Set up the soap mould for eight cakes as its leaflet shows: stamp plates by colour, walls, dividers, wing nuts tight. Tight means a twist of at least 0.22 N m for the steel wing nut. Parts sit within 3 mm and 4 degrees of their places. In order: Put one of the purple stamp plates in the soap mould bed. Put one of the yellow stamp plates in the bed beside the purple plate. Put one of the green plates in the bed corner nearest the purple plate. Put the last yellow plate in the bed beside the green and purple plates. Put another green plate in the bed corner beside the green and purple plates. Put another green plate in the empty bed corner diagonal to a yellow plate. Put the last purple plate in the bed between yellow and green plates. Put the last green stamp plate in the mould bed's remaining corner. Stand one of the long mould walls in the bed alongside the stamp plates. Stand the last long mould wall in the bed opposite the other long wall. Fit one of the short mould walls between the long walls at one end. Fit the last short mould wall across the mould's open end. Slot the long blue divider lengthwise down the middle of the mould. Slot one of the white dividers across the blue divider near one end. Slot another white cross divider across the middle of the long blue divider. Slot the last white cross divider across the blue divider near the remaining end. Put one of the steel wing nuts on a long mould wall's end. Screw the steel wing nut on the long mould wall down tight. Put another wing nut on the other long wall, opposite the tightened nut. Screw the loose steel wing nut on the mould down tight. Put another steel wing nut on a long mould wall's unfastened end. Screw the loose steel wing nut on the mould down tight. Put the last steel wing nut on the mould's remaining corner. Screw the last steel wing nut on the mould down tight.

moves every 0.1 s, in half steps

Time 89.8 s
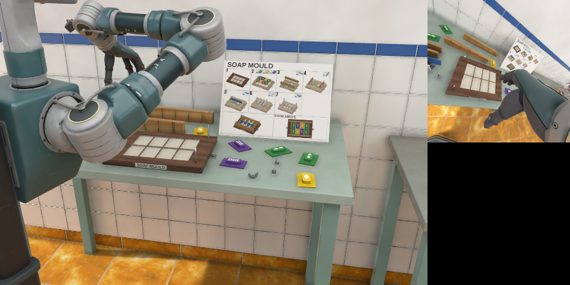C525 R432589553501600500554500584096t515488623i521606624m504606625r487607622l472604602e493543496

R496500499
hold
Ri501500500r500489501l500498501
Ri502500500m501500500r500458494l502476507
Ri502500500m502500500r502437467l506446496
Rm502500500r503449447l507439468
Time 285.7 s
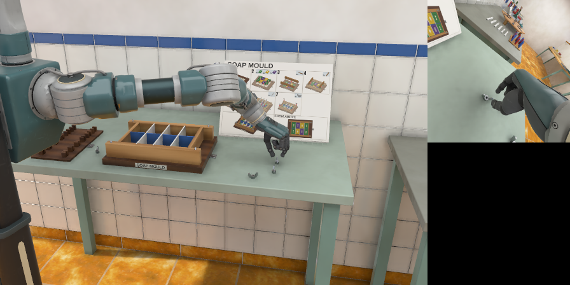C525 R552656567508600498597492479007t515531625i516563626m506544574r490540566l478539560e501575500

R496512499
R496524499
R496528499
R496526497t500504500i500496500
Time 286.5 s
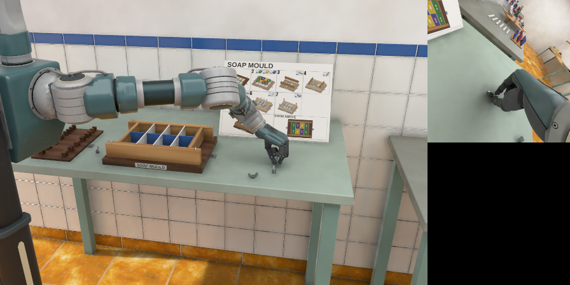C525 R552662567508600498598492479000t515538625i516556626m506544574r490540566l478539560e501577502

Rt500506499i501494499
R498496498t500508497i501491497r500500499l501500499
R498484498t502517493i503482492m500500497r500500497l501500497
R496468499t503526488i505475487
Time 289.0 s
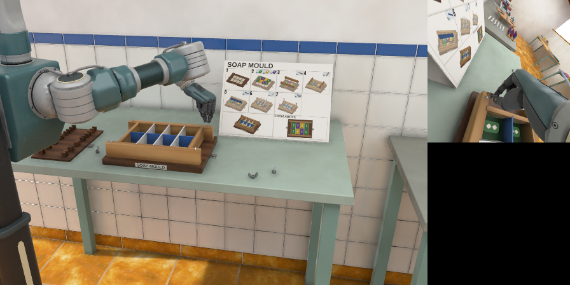C525 R493640608508600496592491463000t515541624i516553626m507545563r490543556l478542551e482570541

R500506502
R499508504500502500500
R497508504
R496510501
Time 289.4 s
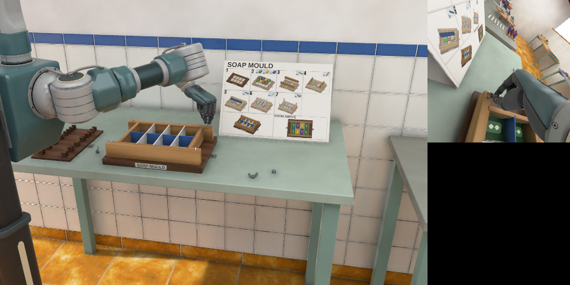C525 R494642609508600496592491462000t515541624i516553626m507545563r490543556l478542551e481571542

R496508497
R496508497
R498508500t505525489
R498508500
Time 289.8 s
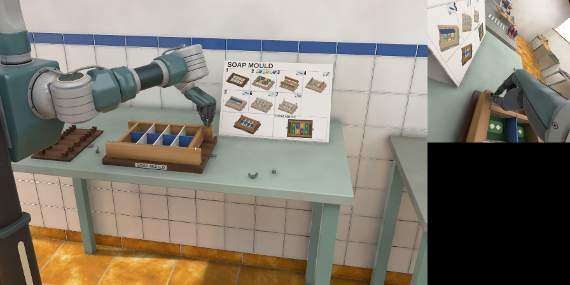C525 R493644608508600496592491462000t514541624i516553626m507545563r490543556l478542551e481572542

R498498500
R498498500
hold
hold
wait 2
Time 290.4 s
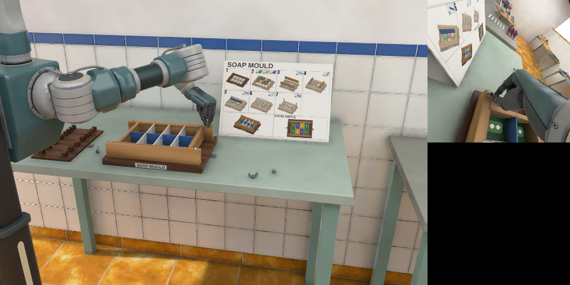C525 R493643608508600496592491462000t514541624i516553626m507545563r490543556l478542551e481572542

R496500499500516500500
R494502501500530500500
R494504501500538500500
R492502501500536500500t507525489
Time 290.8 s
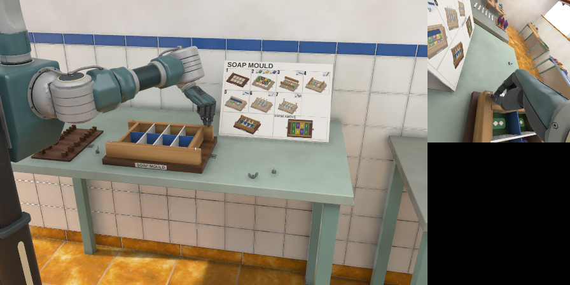C525 R493643609507600495582491443000t514541624i516553626m507545563r490543556l478542551e478574546

R494498501500522500500
R496494499500508500500
R496494499
hold
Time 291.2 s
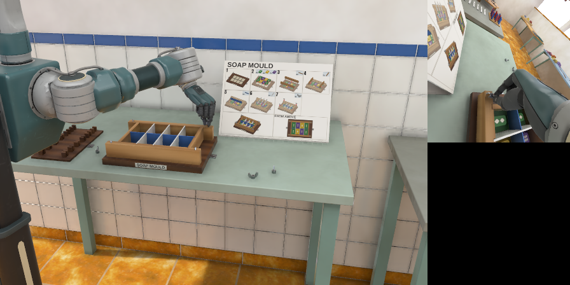C525 R493643609507600494578491438000t514541624i516553626m507545563r490543556l478542551e476575548

hold
Rt503513495i502487495
Rt499500500i500499500
Rt500499500i500501500
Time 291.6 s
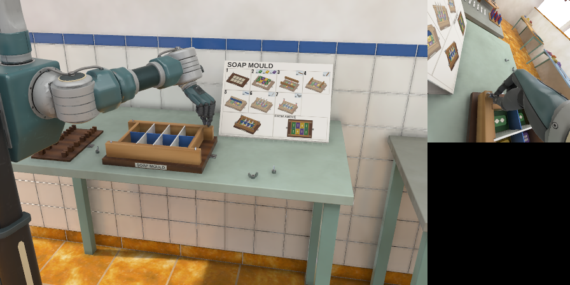C525 R493643609507600494578491438000t514540624i516555626m507545563r490543556l478542551e476575548

R494496499502500502500t500498500i500501500
R494498499t501498500i500501499
R494498499502500502500t501497500i500501499
R492498501504500503500t500492500i499507499m500499504r500498504l501498502
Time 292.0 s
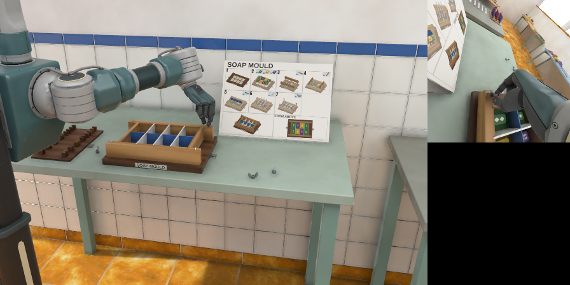C525 R492643609505600496578493438000t514537624i516559626m507545563r490543556l478542551e477575547

R492498501503500505500t500487500i499513498r500499504l500499503
R492498501503500505500t500486500i499516498m500499508r500498507l501498506
R494500501503500505500t501490500i500510499l500500504
R494500501505500505500i500503501m500500506r500500504l500500502
